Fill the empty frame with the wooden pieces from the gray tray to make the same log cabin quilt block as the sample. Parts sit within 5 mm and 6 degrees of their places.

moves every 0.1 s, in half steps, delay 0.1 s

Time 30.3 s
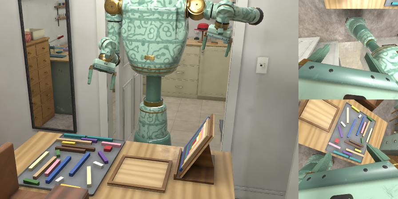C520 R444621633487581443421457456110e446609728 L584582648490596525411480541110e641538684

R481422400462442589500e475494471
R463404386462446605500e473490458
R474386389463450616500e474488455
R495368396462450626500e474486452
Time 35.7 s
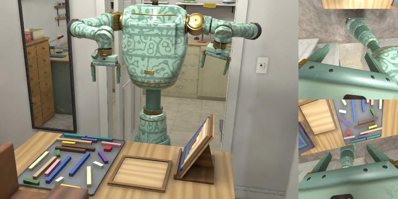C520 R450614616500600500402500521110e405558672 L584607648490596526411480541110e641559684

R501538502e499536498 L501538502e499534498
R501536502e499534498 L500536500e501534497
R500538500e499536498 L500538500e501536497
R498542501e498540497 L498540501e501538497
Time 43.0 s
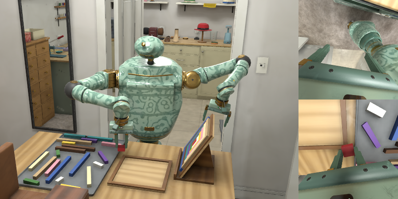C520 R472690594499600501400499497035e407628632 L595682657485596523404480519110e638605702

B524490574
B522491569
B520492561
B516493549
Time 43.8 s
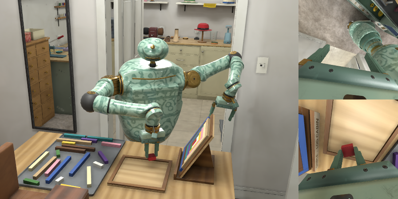C520 R506690576499600500405499468035e435628590 L605682672479596517403480490110e633605730

hold
hold
hold
R494498494500508500500
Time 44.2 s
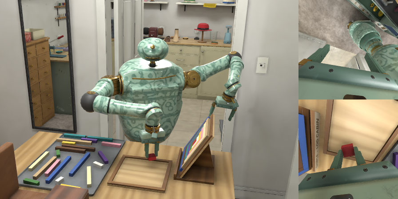C520 R506690576499600500405499468035e435628589 L605682672479596517402480490110e633605730

R485498487500518500500
R479498479500528500500
R477500477500532500500
R477498475498534500500
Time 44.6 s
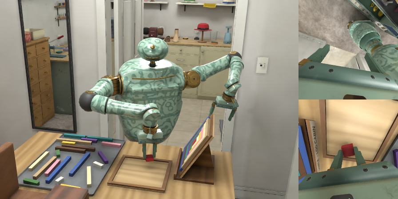C520 R502690572499600501401499485035e433627590 L605682672479596517402480490110e633605730

R477498473498536500500
R475500473498536500500
R475502475500534500500
R479504477500526498500
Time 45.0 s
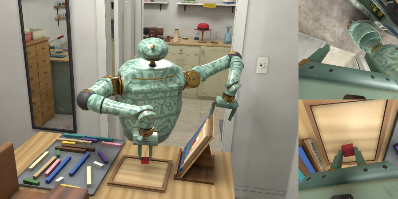C520 R497690567499600500401499511035e430626591 L605682672479596517402480490110e633605730

R483506483500518500500
R490504492498510500500
hold
R500500500
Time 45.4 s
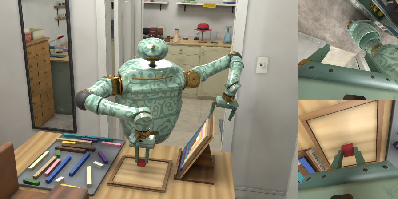C520 R495691564500600499402500520035e428627591 L605682672479596517402480490110e633605730

R500500500
R500502500
R500512500502500500500
R500524498
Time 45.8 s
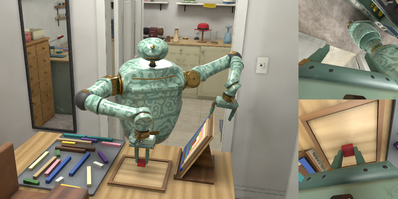C520 R495691564500600500402500520035e428627591 L605682672479596517402480490110e633605730

R500534498502500500500
R500538500
R500530502
R500518500
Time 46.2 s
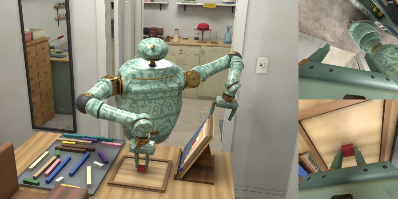C520 R495699564500600501402499520035e429631591 L605682672479596517402480490110e633605730

R500508500
hold
hold
R500500502500500500510
R500500502500500500507
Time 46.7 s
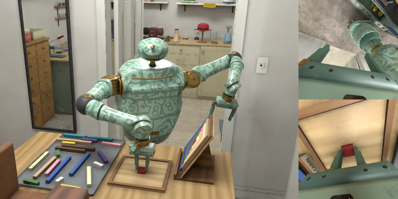C520 R495700564500600501402500520035e429632591 L605682672479596517402480490110e633605730

hold
R500498500
R500496500
R496480498
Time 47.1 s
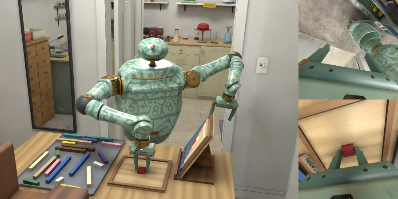C520 R495700564500600501402500520042e430632591 L605682672479596517402480490110e633605730

R486464497500502500500
R458458490500506500500
R425468483500508500500
R405480478500510500500
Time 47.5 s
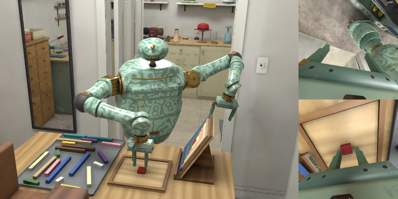C520 R491695562500600501402500521042e426629592 L605682672479596517403480490110e633605730

R395490476500510500500
R397496476500510500500
R395498474500510500500
R395500474500510502500
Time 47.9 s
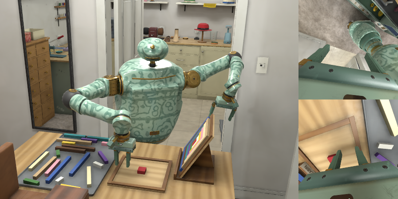C520 R468692557501600500404500529042e408629600 L605682672479596517403480490110e633605730

R395500474500510502500
R395500474500512502500
R397500476500512500500
R397500476500510500500
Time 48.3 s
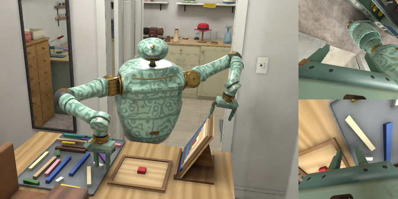C520 R446692552500600501407500537042e398630607 L605682672479596517402480490110e633605730

R397498476498510502500
R395498474498510502500
R397500474498510500500
R401506476500510500500
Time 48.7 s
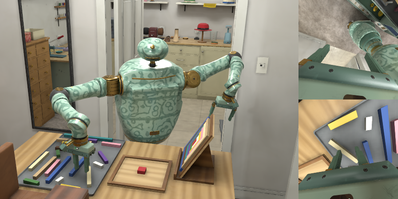C520 R427692547500600500409500542042e394631611 L605682672479596517402480490110e633605730

R409514477500508502500
R433522483498506502500
R458524490498506502500
R482516497
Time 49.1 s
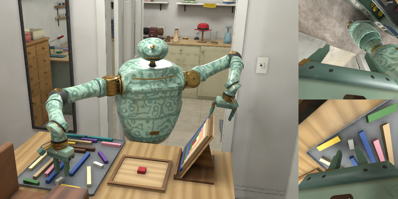C520 R408695542500600500412500548042e392633612 L605682672479596517402480490110e633605730

R494506498
hold
hold
hold
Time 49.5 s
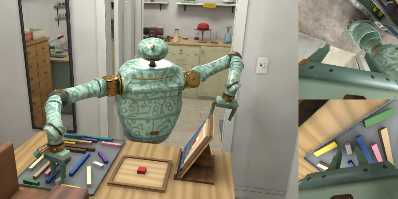C520 R406697542499600500413499549042e392634612 L605682672479596517402480490110e633605730

hold
R502498500
hold
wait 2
R500506506500500498487
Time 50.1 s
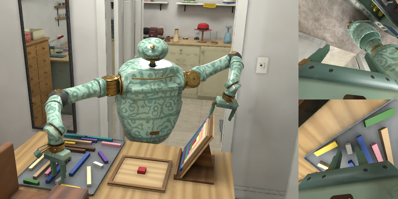C520 R406697542499600500413499549042e393634612 L605682672479596517402480490110e633605730

R500514508
R498520506
R498518502
R500512500
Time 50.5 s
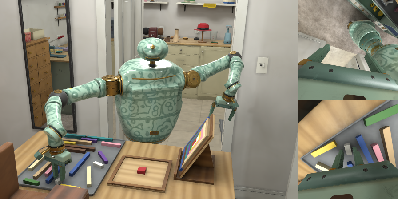C520 R406700543500600500413500549029e392635613 L605682672479596517402480490110e633605730

hold
hold
hold
R500498502500500500481
hold
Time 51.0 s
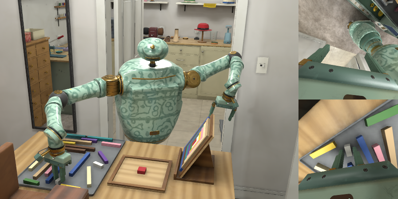C520 R406701543500600500413500549024e392635613 L605682672479596517402480490110e633605730

hold
hold
R500488500500500500493
R500468500
R508452502500492500500
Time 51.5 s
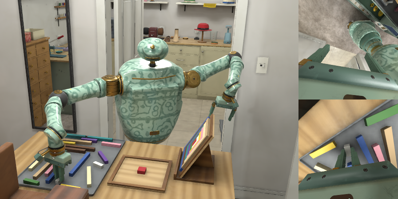C520 R406699543500600500413500549017e392634613 L605682672479596517402480490110e633605730

R522450505500478500500
R540460508500468500500e502480498
R554476510500464500500e506484494
R562486510500462500500e510494490
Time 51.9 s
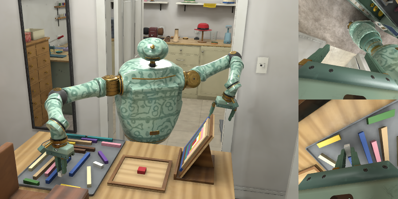C520 R412690544500600500406500534017e392631613 L605682672479596517402480490110e633605730

R562494510502462500500
R562498512502462500500
R564498512500460500500
R564498512500462500500
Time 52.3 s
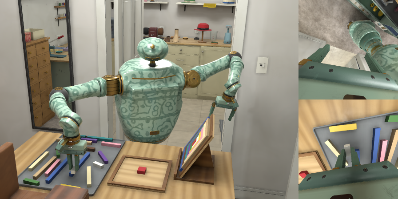C520 R426689546500600500400500506017e395631610 L605682672479596517402480490110e633605730

R562500512500462498500
R564500512500462498500
R564500512500462498500
R564498512500462500500
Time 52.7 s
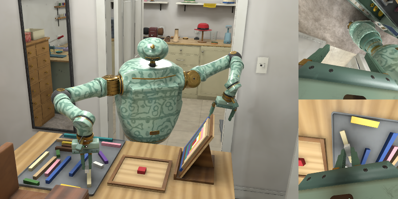C520 R439689548500600500402500479017e398631607 L605682672479596517402480490110e633605730

R562500512500462500500
R564500512500460500500
R564500512500460498500
R562498512500462498500
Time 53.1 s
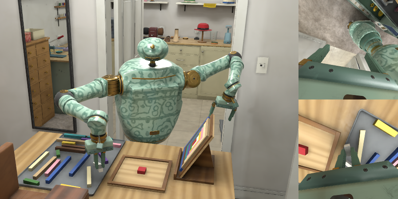C520 R452689550500600500412500452017e404632602 L605682672479596517402480490110e633605730

R562498512500462500500
R564498512500462500500e537496477
R564500510500462500500
R564500510500462498500
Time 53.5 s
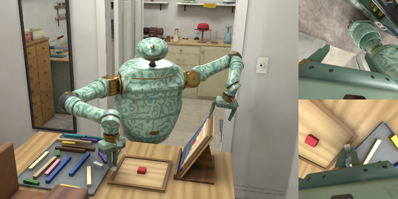C520 R466689552500600500429500430017e411632598 L605682672479596517402480490110e633605730

R564500512500462498500
R562500512500462500500
R562500512500462500500
R564504512500462500500
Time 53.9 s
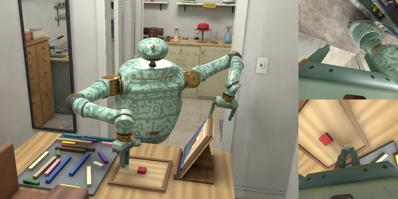C520 R479690554500600501451500413017e420633594 L605682672479596517402480490110e633605730

R562508512500462498500
R554516510500466498500
R540522506498474498500
R524520505498482500500
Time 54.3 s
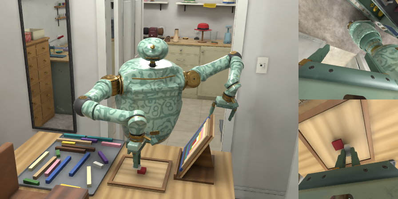C520 R491692556500600501475501403017e429636591 L605682672479596517402480490110e633605730

R510510504
hold
R498500500
hold
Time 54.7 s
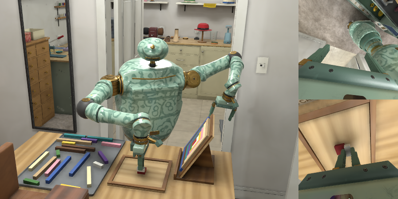C520 R493694557500600500480500402017e430637591 L605682672479596517402480490110e633605730

R498504500
R498512502500500502500
R498518502
R498520502500500502500
R500516502
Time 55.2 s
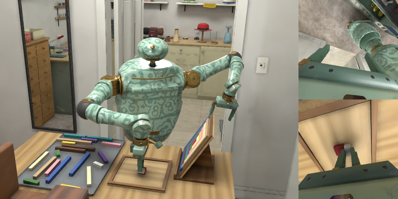C520 R493697557499600500480500402017e430639591 L605682672479596517402480490110e633605730

R500510504
R500504504
hold
hold
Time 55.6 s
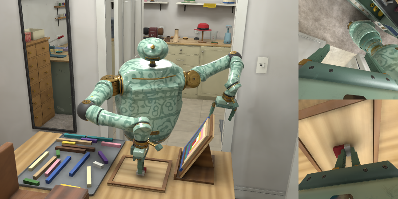C520 R493699557499600500480500402017e430639591 L605682672479596517402480490110e633605730

hold
hold
R498500502
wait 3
R500500500500500500512
hold
